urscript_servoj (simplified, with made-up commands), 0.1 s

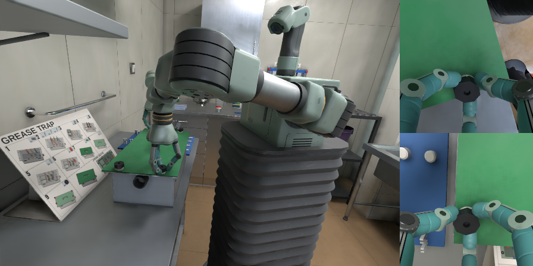R joints 87 68 -83 103 -128 115 128, 451 -413 172, 0 1 -100, 66 75 0, 23, tips 0 -19 145, 18 6 146, -16 14 146. L joints 107 17 -109 108 -103 85 -126, 434 28 172, 0 0 -100, -99 15 0, 23, tips 0 19 146, 16 -6 145, -21 -7 146. Torso joints 432. Base. Camera 469 618 492, -24 -92 -32, -97 23 7
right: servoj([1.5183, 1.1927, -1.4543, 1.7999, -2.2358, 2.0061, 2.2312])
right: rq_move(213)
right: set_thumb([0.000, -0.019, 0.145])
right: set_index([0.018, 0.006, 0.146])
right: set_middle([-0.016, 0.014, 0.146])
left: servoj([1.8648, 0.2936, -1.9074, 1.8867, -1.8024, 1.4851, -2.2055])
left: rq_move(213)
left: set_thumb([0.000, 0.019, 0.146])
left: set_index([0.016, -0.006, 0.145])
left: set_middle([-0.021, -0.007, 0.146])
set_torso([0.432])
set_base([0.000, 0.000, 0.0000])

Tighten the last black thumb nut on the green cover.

right: servoj([1.5232, 1.1890, -1.4531, 1.7968, -2.2392, 2.0128, 2.2415])
right: rq_move(237)
right: set_thumb([0.000, -0.017, 0.144])
right: set_index([0.014, 0.006, 0.144])
right: set_middle([-0.013, 0.011, 0.144])
left: servoj([1.8694, 0.2974, -1.9086, 1.8849, -1.7999, 1.4874, -2.2263])
left: rq_move(237)
left: set_thumb([0.000, 0.017, 0.145])
left: set_index([0.014, -0.003, 0.144])
left: set_middle([-0.017, -0.006, 0.145])
set_base([0.000, 0.000, 0.0002])
